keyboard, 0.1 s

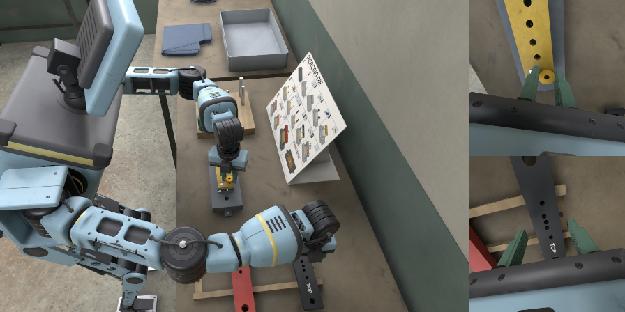R 188 869 394, 0 100 0, 99 0 11, 66. L -25 847 662, 0 100 0, 97 0 -23, 25. Base. Camera 1757, -1 75 67, 100 1 0

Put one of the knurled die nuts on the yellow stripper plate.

L> f2 x25
